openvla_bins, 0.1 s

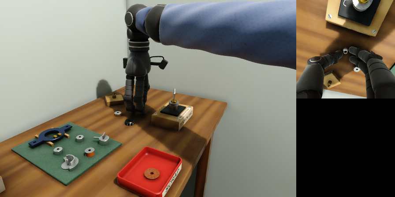R -28 24 664, -1 93 37, -28 35 -89, 18, tips 0 -20 176, 15 18 179, -15 23 178. Base. Camera 289, 1 -93 -37

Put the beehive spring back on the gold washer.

128 128 128 128 128 128 26 128 130 129 128 125 127 128 128 128 128 128 128
